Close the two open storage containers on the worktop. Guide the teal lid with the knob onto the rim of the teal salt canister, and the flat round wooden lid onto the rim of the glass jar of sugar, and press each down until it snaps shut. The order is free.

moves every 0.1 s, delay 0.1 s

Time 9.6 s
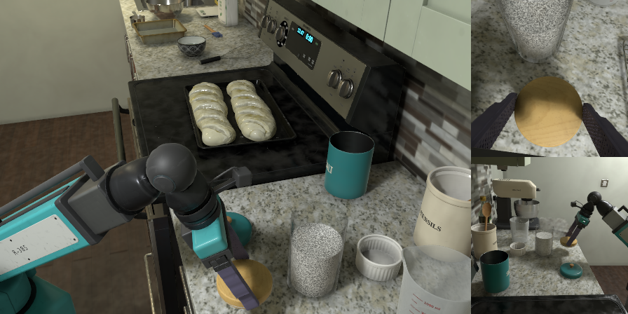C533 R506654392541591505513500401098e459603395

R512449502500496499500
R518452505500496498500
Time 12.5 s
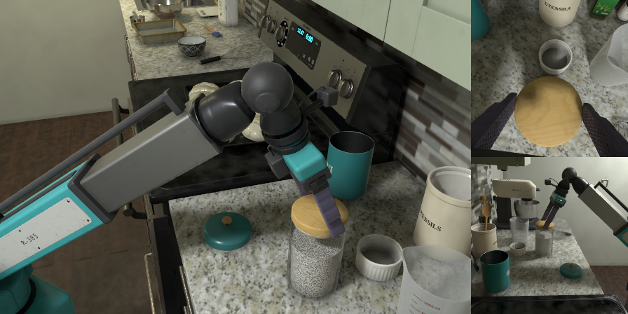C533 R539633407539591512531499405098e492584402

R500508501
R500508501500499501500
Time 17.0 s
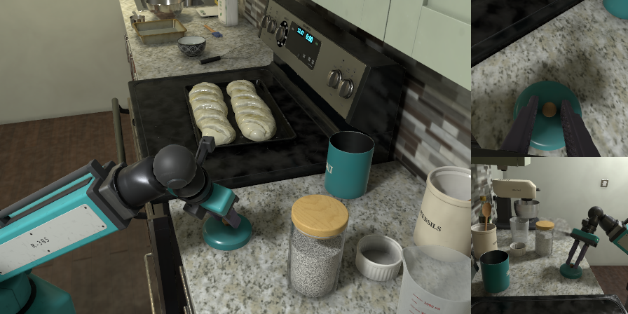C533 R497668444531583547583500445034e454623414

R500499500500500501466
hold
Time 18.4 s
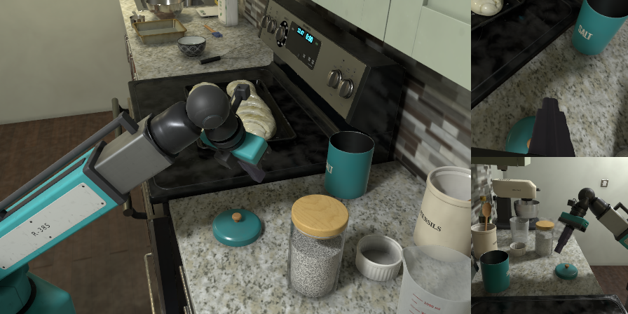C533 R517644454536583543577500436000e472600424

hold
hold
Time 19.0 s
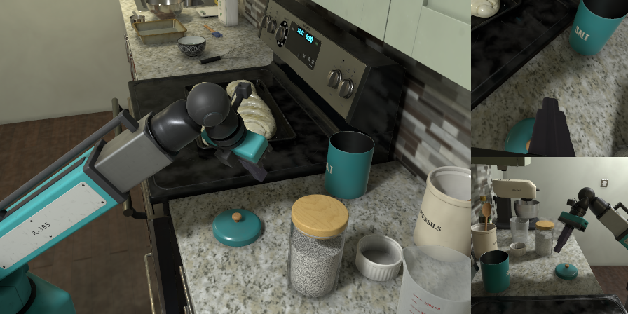C533 R514646453536583543576500435000e470602424

R478521487500502500540
R479521488500502500521
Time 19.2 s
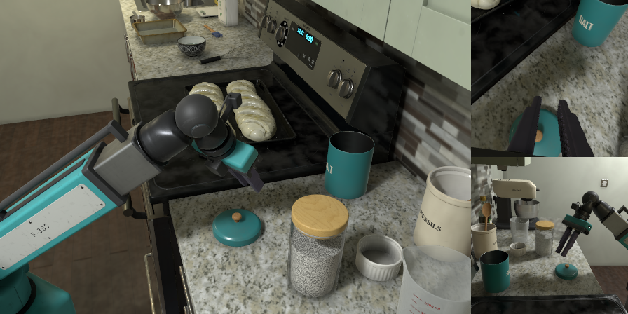C533 R508651449537582542575500434044e462608421

R483518490
R487514493
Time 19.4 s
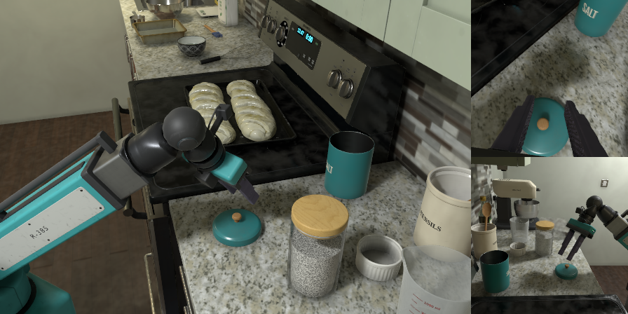C533 R505655448538582542574500433046e459610420

R493508496
hold
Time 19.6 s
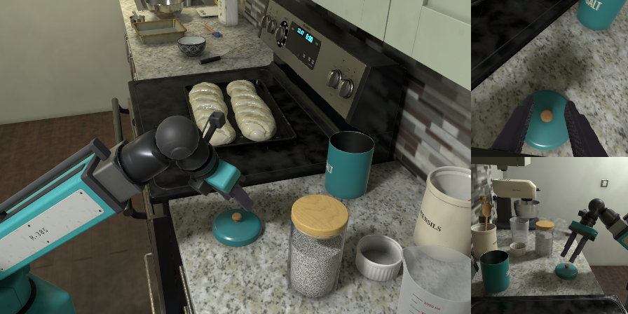C533 R502658446538582542574500433046e456614419

hold
hold
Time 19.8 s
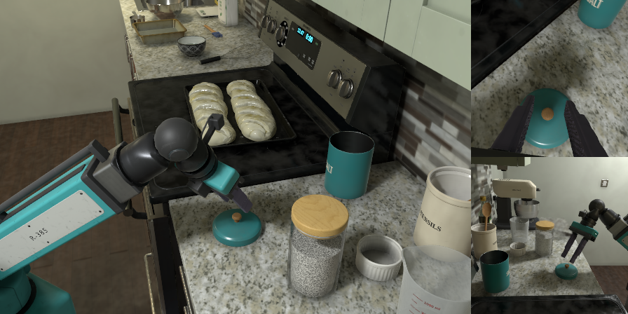C533 R502658446538583542574500433046e456614419

R500509500499501500500
R500517500499501501494
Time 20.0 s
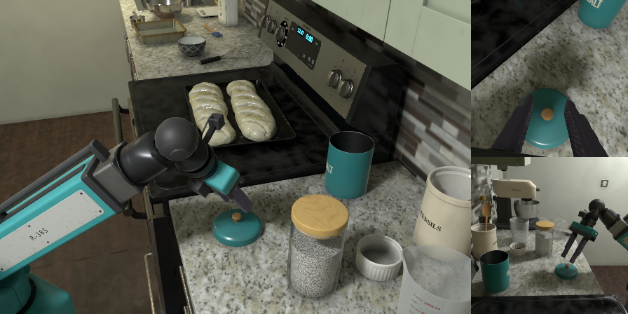C533 R502658446538583542574500433046e456614419

R500520500
R500517500500500500488
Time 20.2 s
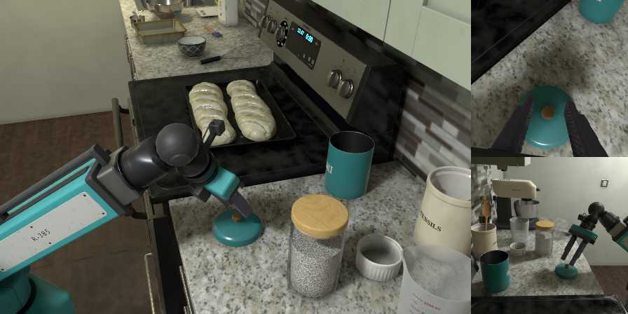C533 R503663446537583541574500433046e456619419

R500513500
R500509500
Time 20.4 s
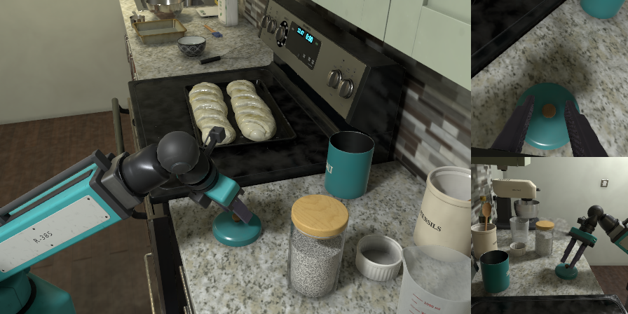C533 R502666446538583541574500433034e455621419

hold
hold
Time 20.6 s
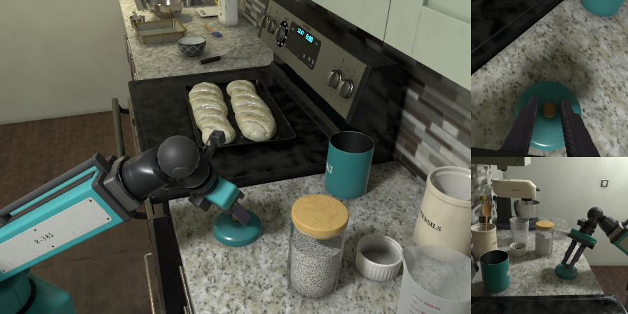C533 R502667446538583541574500433034e455622419

R500500500500500500466
hold
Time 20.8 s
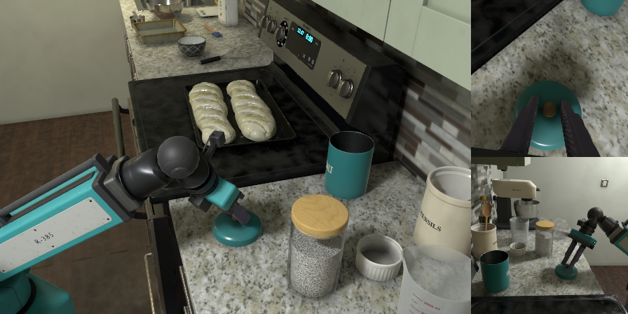C533 R502667446538583541574500432024e455622419

R500500500
hold
R500499500
R502494501
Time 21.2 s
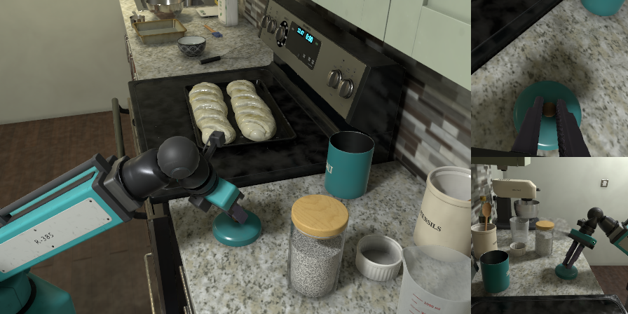C533 R502667446538583541574500433020e455622419

R506488503500501500500
R511479506
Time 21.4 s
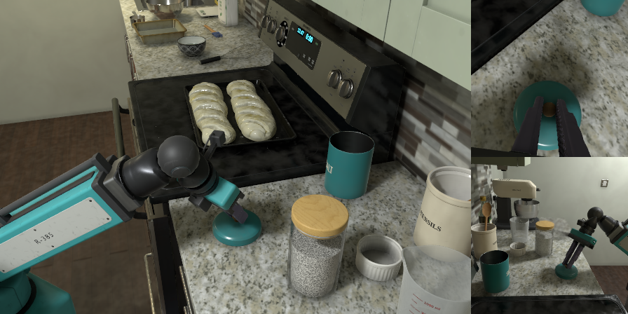C533 R503666446538583541574500432020e455622419

R516472509500502500500
R523466513500503500500
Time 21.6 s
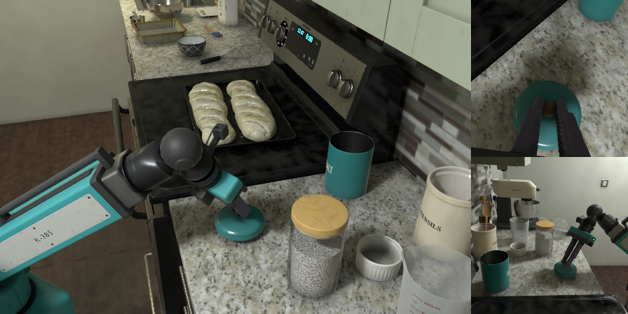C533 R505662447538583541573500432020e457618420

R529464517501503499500
R533465518501503499500
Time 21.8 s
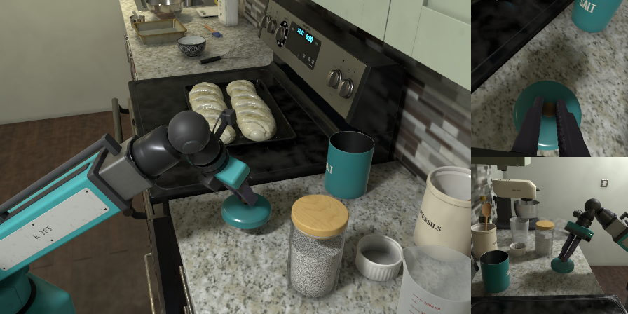C533 R511653451539583540571500430020e465608425

R535467519501503499500
R537470521501504499500
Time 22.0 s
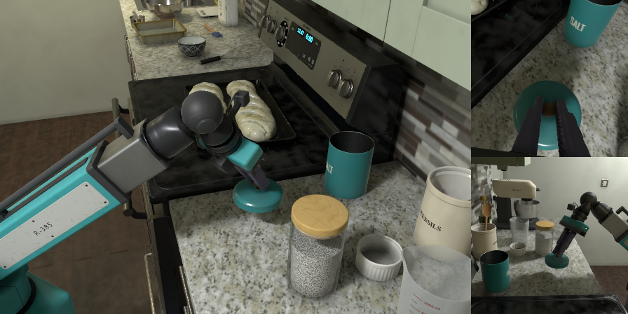C533 R516648454540583539570500429020e468604426

R538473522501504499500
R540475522500504499500
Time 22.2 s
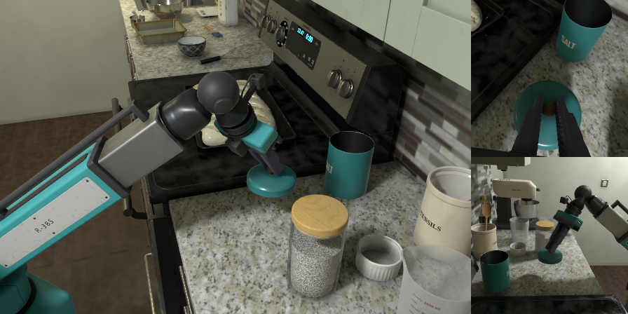C533 R524641458541583539568500427020e475598430

R541478522500504499500
R542482523500504500500
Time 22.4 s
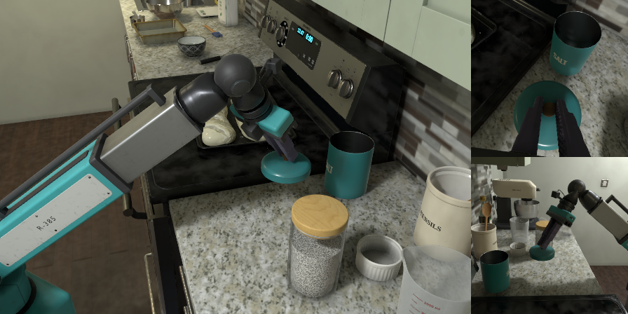C533 R535635464542583537566500425020e487590438

R543485523500504500500
R544488524500503499500
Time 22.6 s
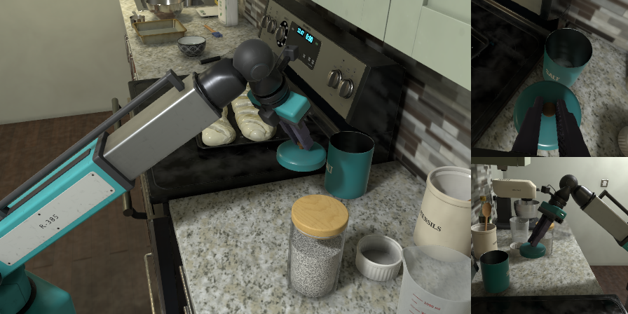C533 R544631469543583535563500423020e496586443

R544492524500503499500
R542497523500503500500
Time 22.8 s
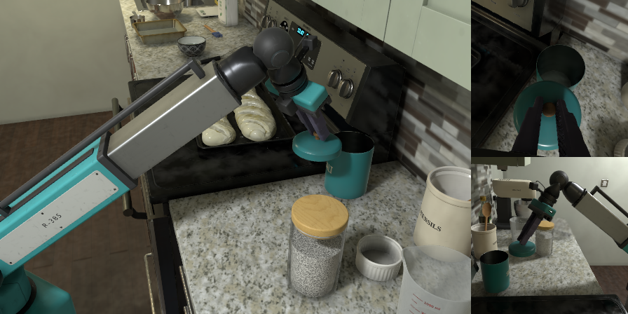C533 R553629474544583534562500421020e504584448

R538501521500503500500
R532504518500503499500
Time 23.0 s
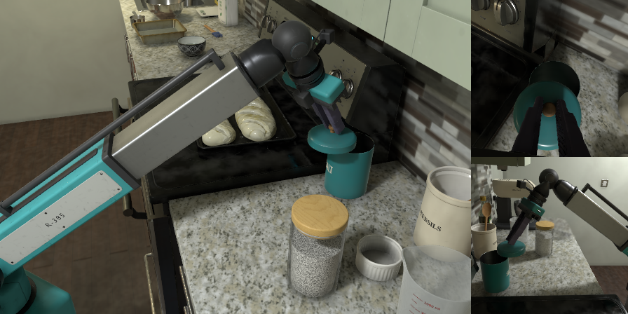C533 R562629479544583533560500420020e512584453

R525506514
R517505510
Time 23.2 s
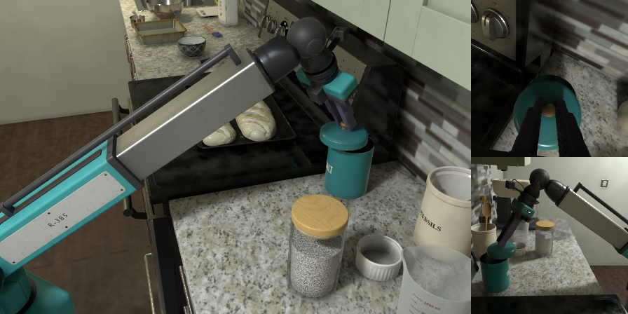C533 R569630483545583532558500419020e517585457

R510503506500500500500
R505502503
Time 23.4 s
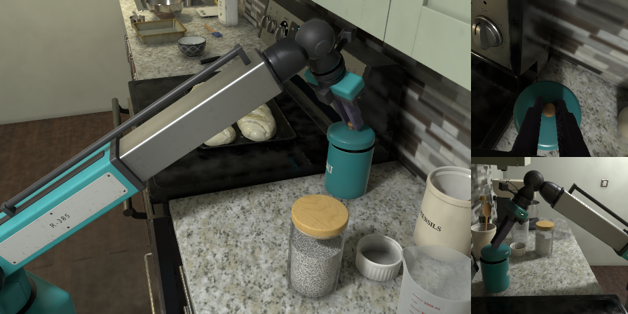C533 R572631484545583532558500419020e520585458

hold
hold
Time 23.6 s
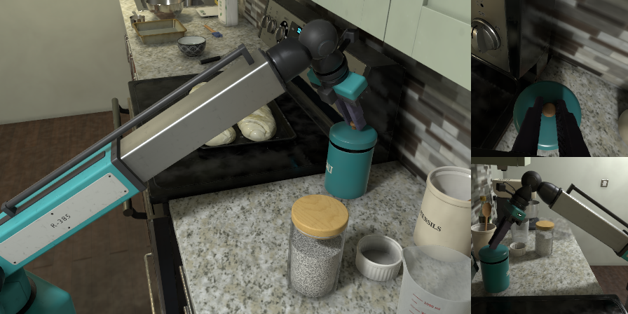C533 R573631485545583532558500419020e520585458

hold
R500500500
R499502500
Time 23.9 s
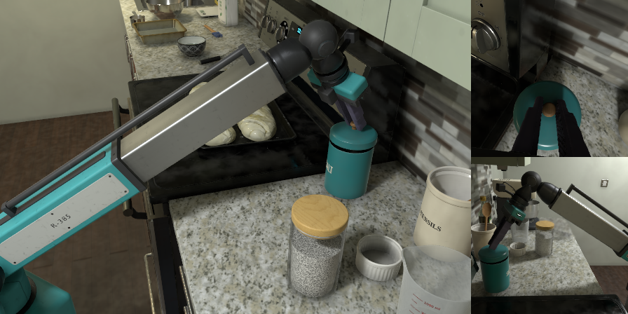C533 R573631485545583532558500419020e520586458

R499504500
R499505500
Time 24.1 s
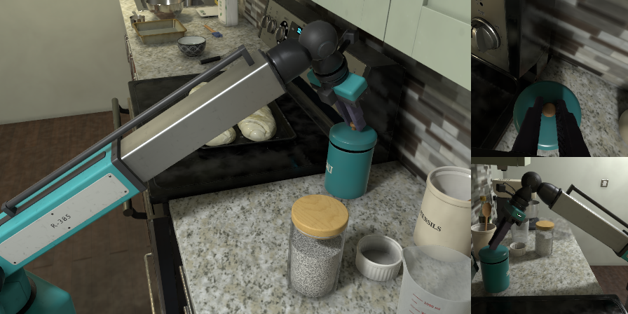C533 R573632485545583532558500419020e520586458

R500505500
R500505500
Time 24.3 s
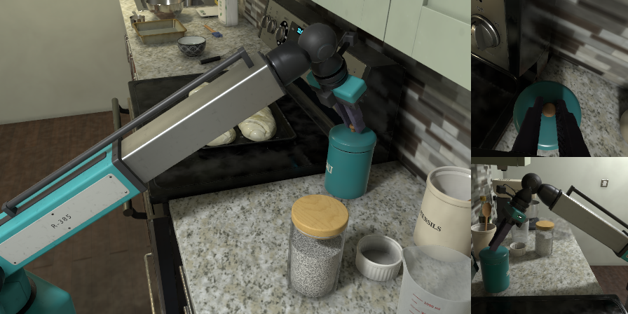C533 R572633485545583532558500419020e520587458

R500505500
R500505500
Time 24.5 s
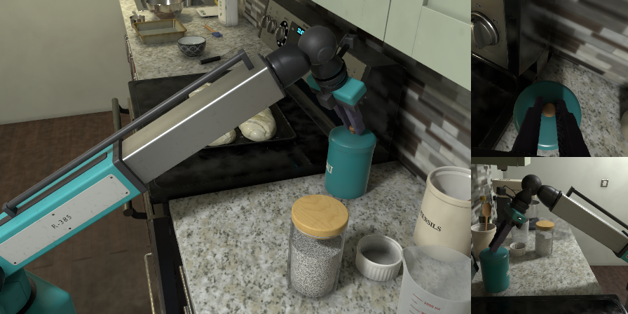C533 R573634485545583532558500419020e520588458

R500505500
R500505500
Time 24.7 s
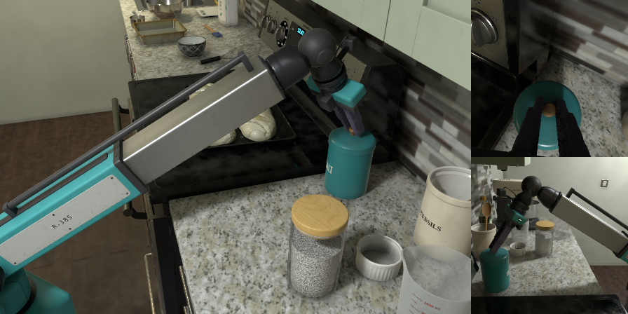C533 R573636485545583532558500419020e520590458

R500505500
R500505500
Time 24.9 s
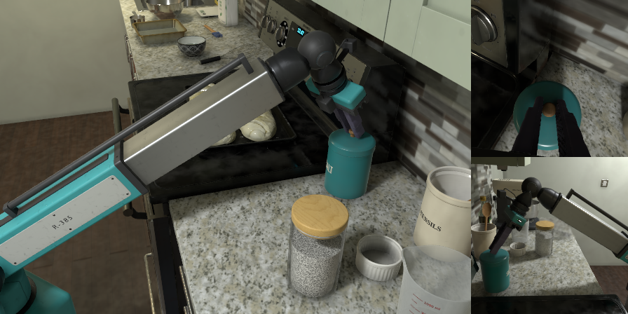C533 R573637485545583532558500419020e519591458

R500506500
R500508500
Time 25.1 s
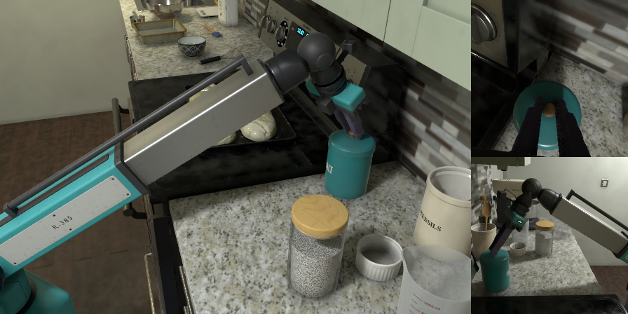C533 R573637485546583532558500419020e519591458

R500508500
hold
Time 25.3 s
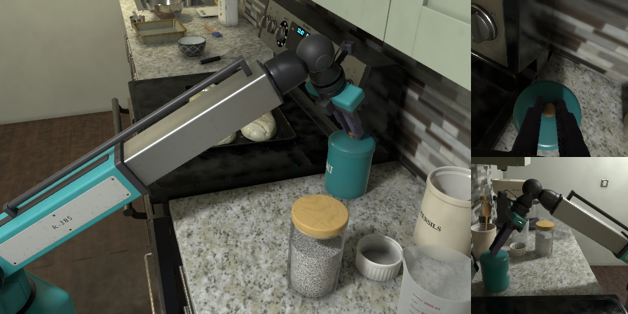C533 R572637485546582533558500419020e519591458

hold
R500505500
R499502500499500502516
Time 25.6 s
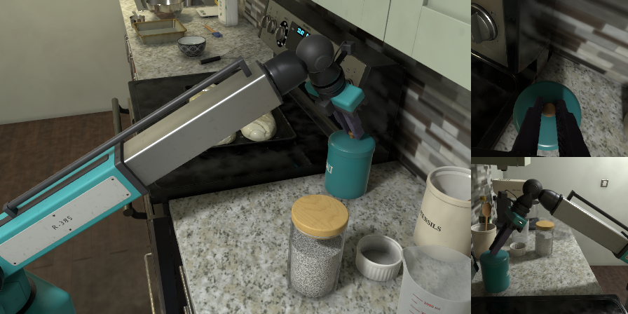C533 R572637485546582533558500419020e519592458

R499501499
hold
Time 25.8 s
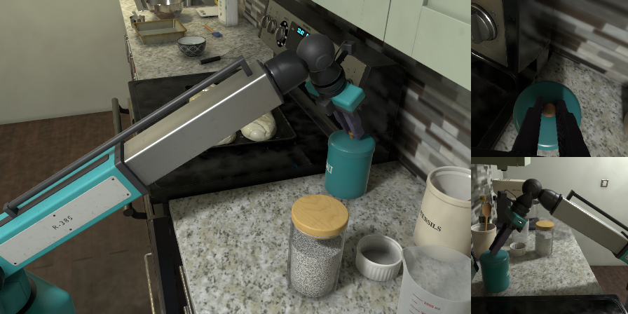C533 R572637485546583532558500419020e519591458

hold
hold
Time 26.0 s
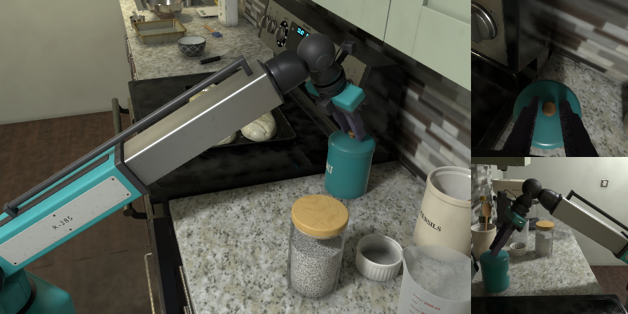C533 R572637485545583532558500419036e519591458

hold
R500499500
R496494498
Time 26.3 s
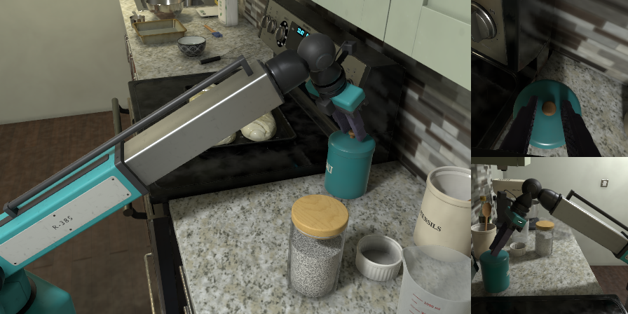C533 R572637485545583532558500419036e519591458

R491488495500501500524
R484481489
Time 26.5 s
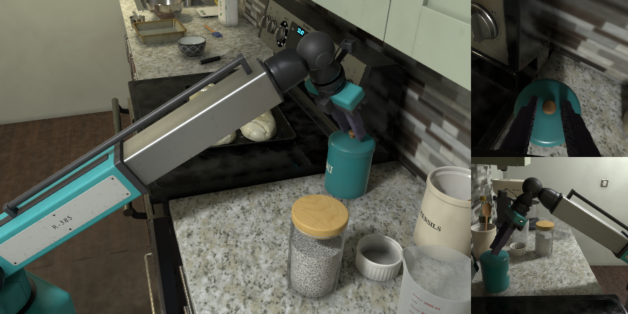C533 R570635484545583532558500418036e518589457

R480477485
R477477482
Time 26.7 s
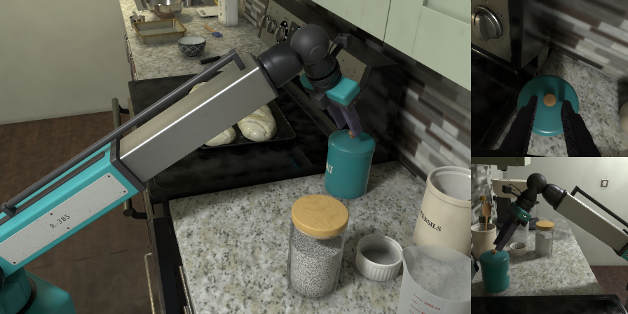C533 R566630480545583532557500418050e514585454

R477479482
R480484486
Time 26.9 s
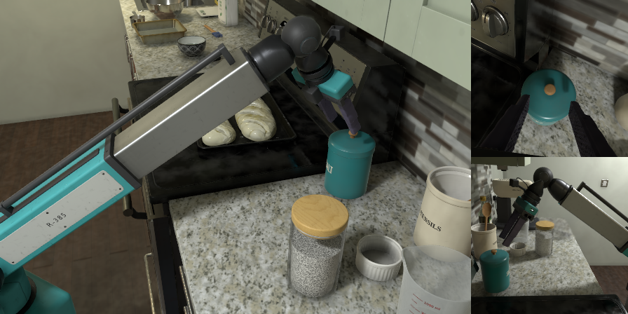C533 R561625476545583532557500418060e509581451

R485488491
R491495496500499500500
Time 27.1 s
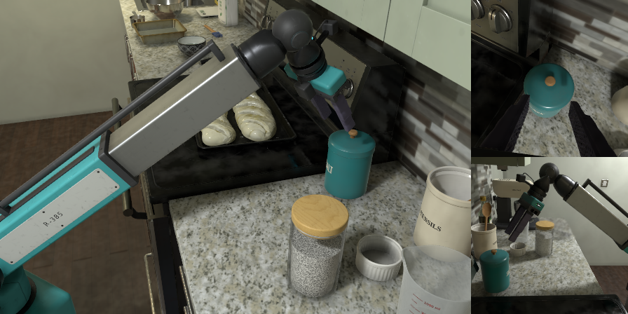C533 R558623474545583532557500418060e506579449

hold
hold
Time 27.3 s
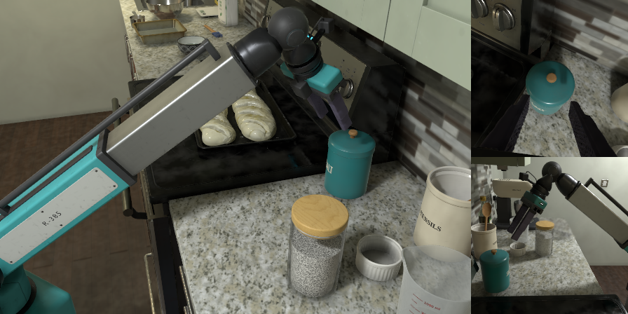C533 R557622474545583532558500418060e505579448

hold
hold
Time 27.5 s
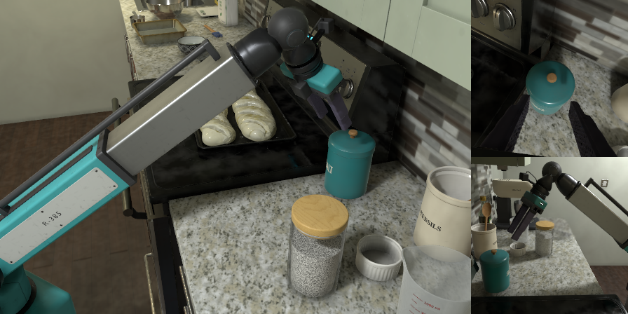C533 R557622474545583532558500419060e505579448

hold
hold
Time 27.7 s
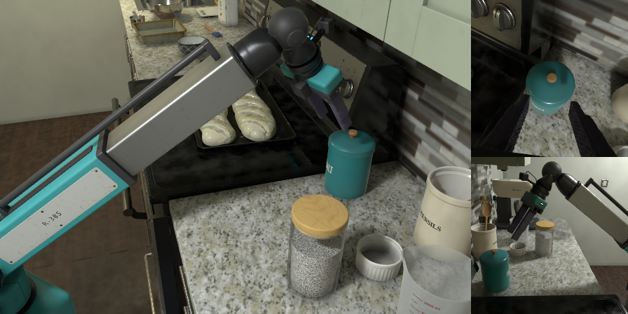C533 R557622474545583532558500419060e505579448

hold
hold
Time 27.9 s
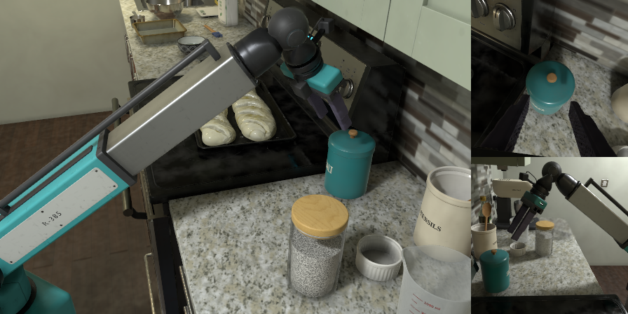C533 R557622474545583532558500419060e505579448

hold
hold
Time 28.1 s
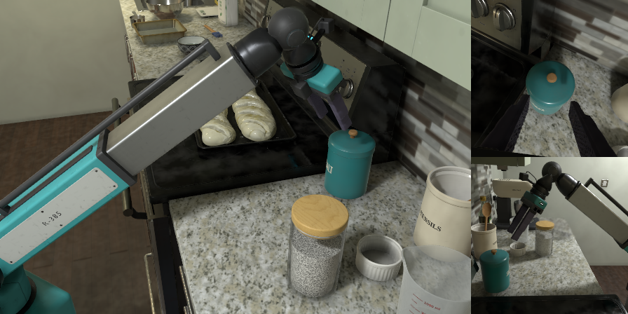C533 R557622474545583532558500419060e505579448

done
